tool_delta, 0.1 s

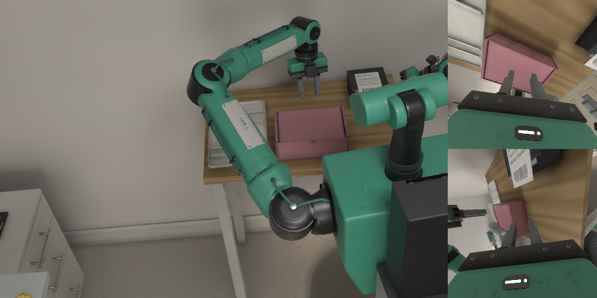R 338 1226 1434, -77 61 16, 62 78 -1, 26. L 101 1195 1465, 1 99 -17, 98 2 20, 36. Base. Camera 1347, -9 69 72, 99 13 0

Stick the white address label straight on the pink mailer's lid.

R537530477517500503500 L497509485503493516500 B500500500
